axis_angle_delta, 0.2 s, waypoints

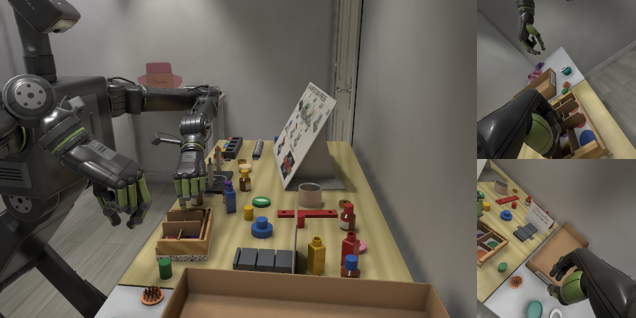R 380 -268 1024, -1 0 -100, 97 25 0, 12, tips 15 33 125, 23 60 125, 6 60 126, -10 40 66, -21 39 60. L 356 10 904, 8 -27 -96, -23 93 -28, 0, tips 21 -44 80, 18 -48 125, 6 -43 74, -10 -40 66, -22 -39 60. Base. Camera 711 -730 1306, -26 91 -33, 96 27 -3

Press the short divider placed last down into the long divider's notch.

right position: 0.0 0.0 0.0; gripper: 1.3; thumb: 0.0 0.0 0.0; index: 0.0 0.1 0.0; middle: 0.0 0.0 0.0; ring: 0.0 0.0 -0.1; little: 0.0 0.0 -0.1
left position: 0.0 0.2 -1.4; rotation: 0.98 0.20 0.08 0.5; thumb: 0.0 0.0 0.0; index: 0.0 0.1 0.0; middle: 0.0 0.0 0.0; ring: 0.0 0.0 0.0; little: 0.1 0.0 0.1
base: 0.0 0.0 0.0
